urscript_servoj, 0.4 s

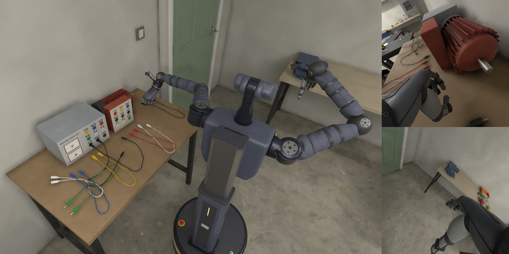R joints 118 47 -78 106 -94 97 -121, 506 -186 396, 0 0 -100, 100 0 0, 96, tips 15 -12 123, 21 106 124, 4 106 125, -13 107 122, -28 104 102. L joints 77 20 93 71 -114 -75 99, 277 734 65, 3 26 -96, 100 -1 3, 6, tips 17 -32 107, 18 -62 108, 6 -43 74, -10 -40 66, -22 -39 59. Torso joints 662. Base. Camera -774 -149 1107, 66 32 -68, 49 -87 7
servoj([2.0589, 0.8217, -1.3675, 1.8582, -1.6482, 1.6848, -2.1204]) # right
rq_move(0) # right
set_thumb([0.015, -0.012, 0.123]) # right
set_index([0.021, 0.106, 0.124]) # right
set_middle([0.004, 0.106, 0.125]) # right
set_ring([-0.013, 0.107, 0.122]) # right
set_little([-0.028, 0.104, 0.102]) # right
servoj([1.3361, 0.3545, 1.6235, 1.2340, -1.9837, -1.3039, 1.7308]) # left
rq_move(240) # left
set_thumb([0.017, -0.032, 0.107]) # left
set_index([0.018, -0.062, 0.108]) # left
set_middle([0.006, -0.043, 0.074]) # left
set_ring([-0.010, -0.040, 0.066]) # left
set_little([-0.022, -0.039, 0.059]) # left
set_torso([0.662])
set_base([0.000, 0.000, 0.0000])

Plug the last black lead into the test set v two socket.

servoj([2.0589, 0.8207, -1.3678, 1.8575, -1.6486, 1.6847, -2.1202]) # right
servoj([1.3150, 0.3844, 1.6147, 1.0893, -1.9969, -1.3661, 1.8008]) # left
rq_move(239) # left
set_index([0.017, -0.062, 0.108]) # left
set_little([-0.021, -0.039, 0.059]) # left
